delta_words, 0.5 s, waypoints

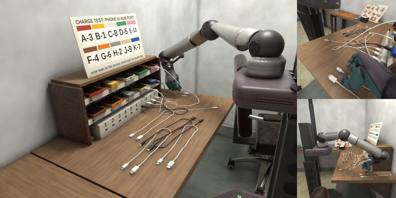R 168 444 1231, 44 89 -10, -21 0 -98, 9, tips 18 30 106, 18 64 108, 7 43 74, -10 41 66, -21 39 60. Base. Camera 479, -2 37 93, 100 5 0

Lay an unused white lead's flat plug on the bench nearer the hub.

R right 26 down 34 near 16 tipaway 1 ccw 15 close 1t500499500i500501500m500500499r500500500l500500499 B500500500
